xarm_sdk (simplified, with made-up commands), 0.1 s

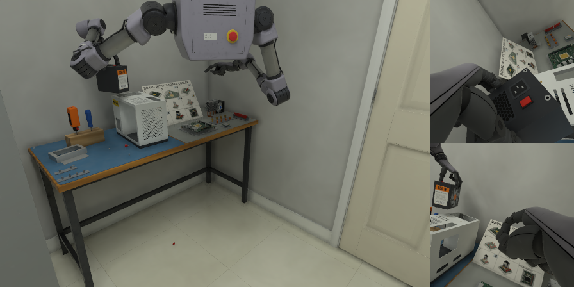R 417 -141 1109, 13 60 -79, 75 46 47, 0, tips 33 78 95, 26 110 121, 5 40 64, -11 38 58, -27 36 55. L 516 422 1177, 4 -3 -100, -75 66 -6, 80, tips 14 0 126, 25 -94 126, 5 -94 126, -12 -43 56, -28 -40 51. Base. Camera -1097 343 1353, 88 -29 -38, -31 -95 1
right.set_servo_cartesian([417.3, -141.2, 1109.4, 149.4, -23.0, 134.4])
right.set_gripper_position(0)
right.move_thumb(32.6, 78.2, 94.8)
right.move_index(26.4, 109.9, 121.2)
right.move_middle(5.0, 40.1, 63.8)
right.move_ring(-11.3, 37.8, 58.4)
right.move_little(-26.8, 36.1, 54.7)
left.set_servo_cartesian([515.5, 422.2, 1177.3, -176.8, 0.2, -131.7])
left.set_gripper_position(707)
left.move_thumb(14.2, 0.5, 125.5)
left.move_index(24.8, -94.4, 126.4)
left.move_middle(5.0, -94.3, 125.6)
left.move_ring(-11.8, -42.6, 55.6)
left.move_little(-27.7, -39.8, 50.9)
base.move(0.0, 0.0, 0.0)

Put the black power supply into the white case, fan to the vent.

right.set_servo_cartesian([418.4, -140.9, 1109.9, 149.4, -23.0, 134.5])
right.move_thumb(32.8, 78.2, 94.8)
right.move_index(26.0, 110.0, 121.1)
right.move_middle(5.0, 40.2, 64.0)
right.move_ring(-11.1, 37.9, 58.3)
right.move_little(-26.6, 35.4, 55.3)
left.set_servo_cartesian([530.2, 411.7, 1182.3, -176.8, 0.2, -122.7])
left.set_gripper_position(578)
left.move_thumb(17.8, -44.4, 121.5)
left.move_index(23.8, -73.3, 127.5)
left.move_middle(4.0, -68.2, 121.6)
left.move_ring(-11.6, -42.7, 55.6)
left.move_little(-27.5, -39.9, 50.8)
base.move(-0.2, 0.2, 0.0)
